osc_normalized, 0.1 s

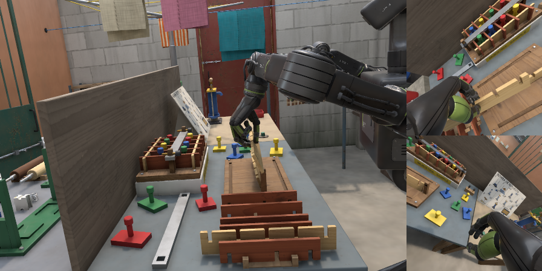R 302 -452 214, 0 0 -100, 100 0 0, 15, tips 15 32 124, 24 62 126, 6 62 126, -10 40 66, -22 39 60. L 430 100 174, -31 -8 -95, -93 -18 32, 4, tips 16 -38 123, 23 -56 125, 6 -57 124, -10 -43 56, -22 -42 51. Base. Camera 304 1047 436, 27 -93 -24, -96 -26 -9

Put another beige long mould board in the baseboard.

[0.000, 0.000, 0.000, 0.000, 0.000, 0.000, 0.68, 0.000, 0.000, 0.000, 0.000, 0.000, 0.000, 0.000, 0.000, 0.000, 0.000, 0.000, 0.000, 0.000, 0.000, 0.000, -0.068, -0.152, -0.002, 0.019, -0.128, 0.011, 1.00, 0.000, 0.000, 0.000, 0.000, 0.000, 0.000, 0.000, 0.000, 0.000, 0.000, 0.000, 0.000, 0.000, 0.000, 0.000, 0.000, 0.000, 0.000]
